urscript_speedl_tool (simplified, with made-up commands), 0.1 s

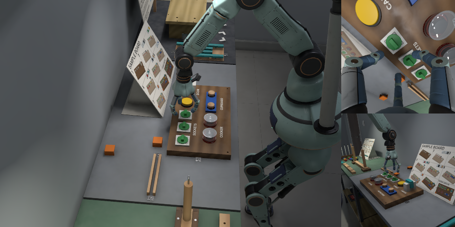R 55 1128 1378, 0 100 0, 25 0 -97, 70, tips 0 -43 146, 37 21 146, -37 21 146. Base. Camera 1982, 0 64 77, 100 0 0

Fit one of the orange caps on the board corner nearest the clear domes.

speedl(in_tool([-0.185, 0.067, 0.026, 0.02, 0.08, -1.80]), a=5)
rq_move(129)
set_thumb([0.000, 0.000, 0.000])
set_index([0.000, 0.000, 0.000])
set_middle([0.000, 0.000, 0.000])
set_base([0.000, 0.000, 0.00])
